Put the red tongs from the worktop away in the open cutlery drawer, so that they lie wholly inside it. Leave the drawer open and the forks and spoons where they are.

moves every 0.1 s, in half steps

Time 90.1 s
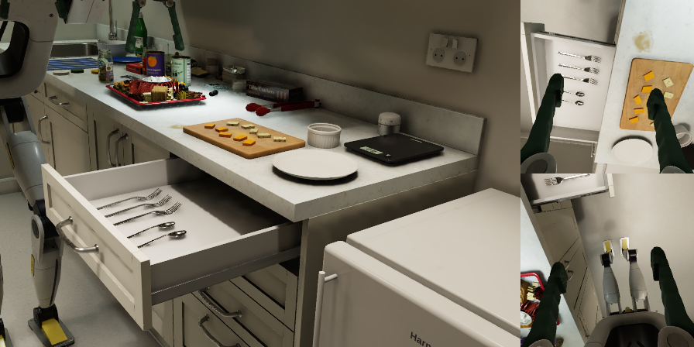C520 R362531602500600500419500441124e296449573 L435549609500600500581500559124e435457681

hold
E507490
E525465
E545436
E557419
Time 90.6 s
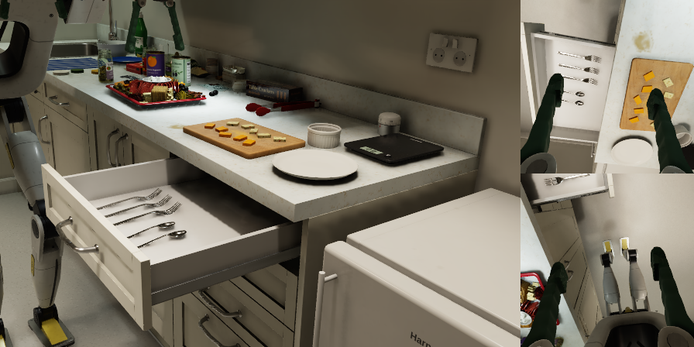C520 R362531602500600500419500441124e296449573 L435549609500600500581500559124e435457681

E554423
E537448
hold
hold
hold
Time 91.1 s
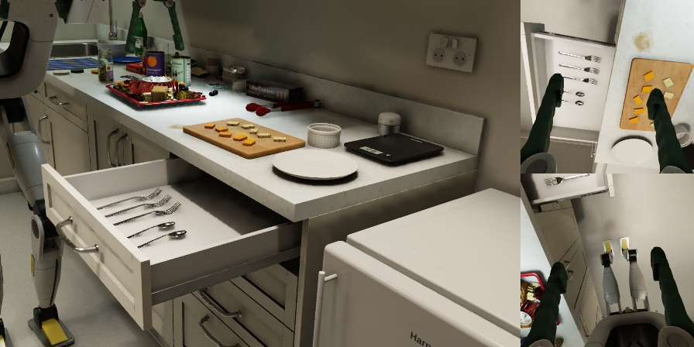C520 R362531602500600500419500441124e296449573 L435549609500600500581500559124e435457681

hold
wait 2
L522504485497492494500
L548508468494482489500
L570514455492474485500
L583516447489470483500e495516464
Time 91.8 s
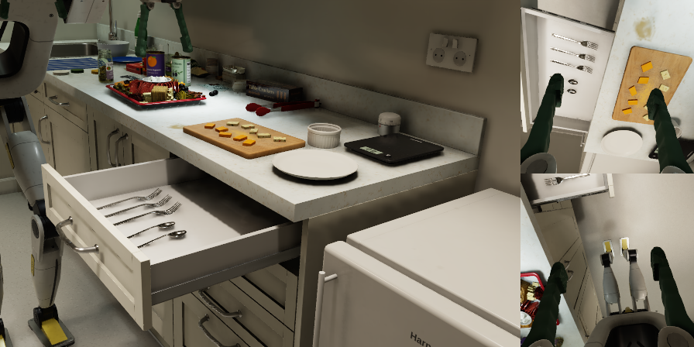C520 R362531602500600499419500441124e296449573 L444551603507600497573497568124e435459677

L590516442487466480500e494518462
L592514442485464478500
L595514443483464478500e507540465
L597514445481464481500
L597514447479462481500
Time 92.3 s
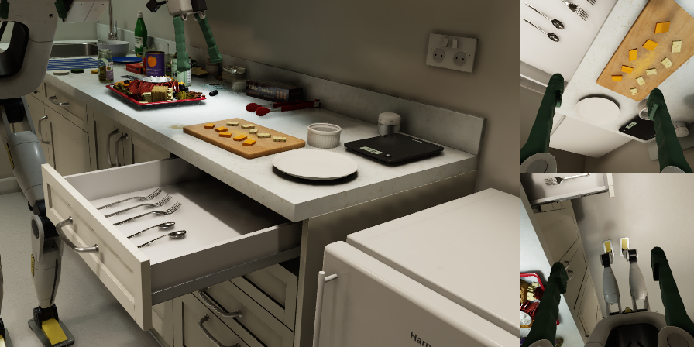C520 R362531602500600499419500441124e296449573 L469555588526596489546497589124e434468666

L595512447477460479500e505546469
L586512453477462481500e506548471
L579510460478466485500e504546473
L572508465478468487500e505548477
L566508470478470487500e509556480
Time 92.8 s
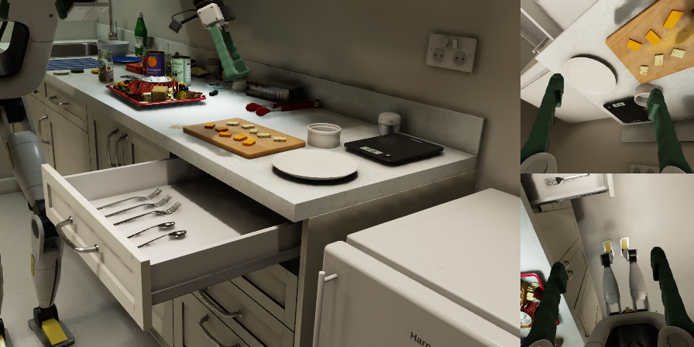C520 R362531602500600499419500441124e296449573 L492558576544588483514512598124e435480657

L563506472478470487500e507556483
Re500500500 L561508477476470489495e506560483
L561508479474468490500e504558485
L562508481474466490494e502554486
L560508483472466492500e498552484
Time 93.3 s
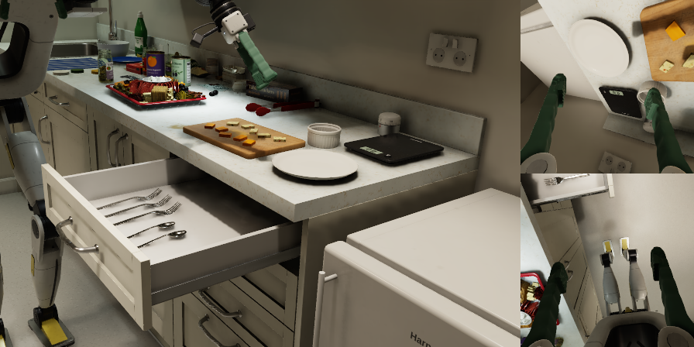C520 R362531602500600500419500441124e295450573 L508560570557580480486533593117e435496651

L560504483471464492500e498544486
L557510489469464493500e501542494
L555508490467464493496e506540501
L554506494465464493500e509544509
L550504496463462494497e512544512
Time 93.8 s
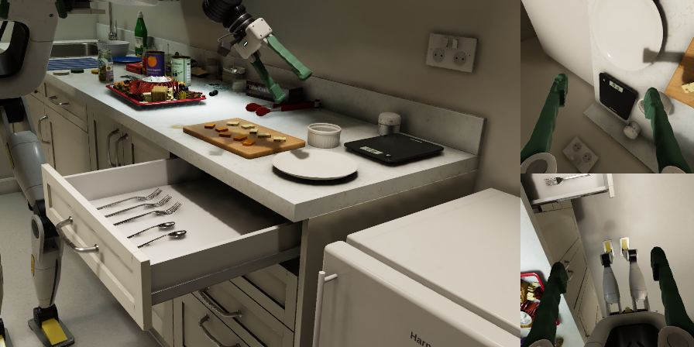C520 R362530602500600500419500441124e295449573 L524562567568571479459559570113e434507648

L549506501461460496500e517552520
L549502505457458496500e518554524
L548506511453456497500e516562526
L546506513451456495496e512564526
L541506518451456495500e508564523
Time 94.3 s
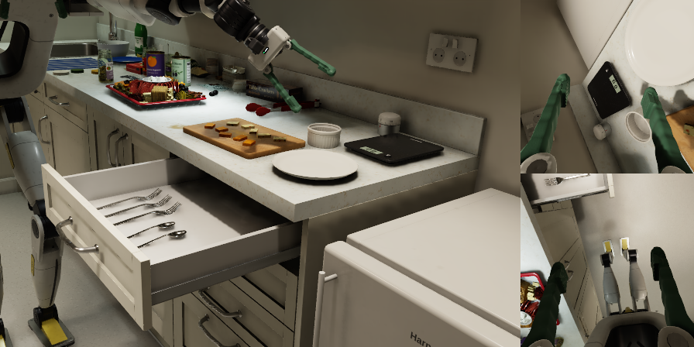C520 R362530602500600500419500441124e295449573 L537564569577562482441579519106e437521653

L536506523449456498500e503562518
L532504525447456498500e496558513
L531502530447456496495e490548503
L525506533449456496500e485544496
L521506535449456496500e480536489
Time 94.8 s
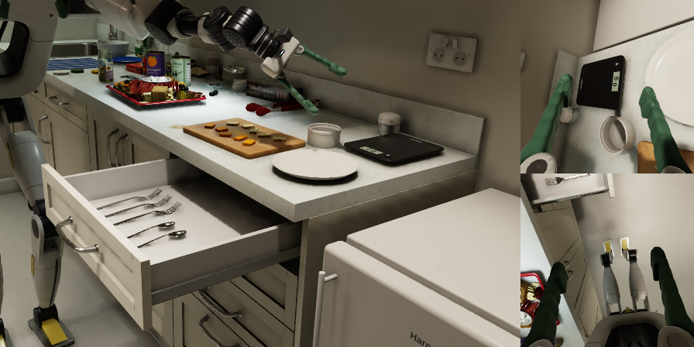C520 R362531602500600500419500441124e295449573 L545566578583555488446572456101e436535655

L518508536449458496500e477530483
L516502538449458496496e475518480
L512506541449460496500e476514475
L510504541453462495497e476504473
L506506542457464496500e478496473
